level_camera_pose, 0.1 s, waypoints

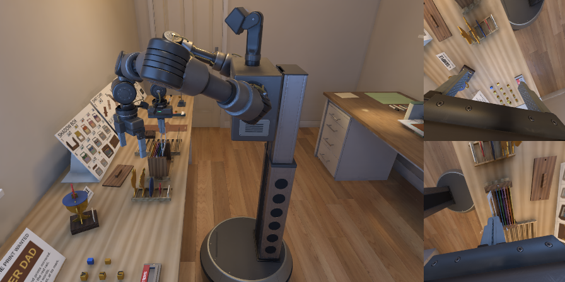R -238 549 1144, 0 100 0, -100 0 -3, 1. L -274 454 797, 0 100 0, 76 0 -66, 110. Base. Camera 793, 0 47 88, 100 -1 0
R441637536500600500400500497001 L431613449500600500576500434110 B500500500

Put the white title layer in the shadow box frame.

R441640536500600500400500498000 L431614449 B501500500
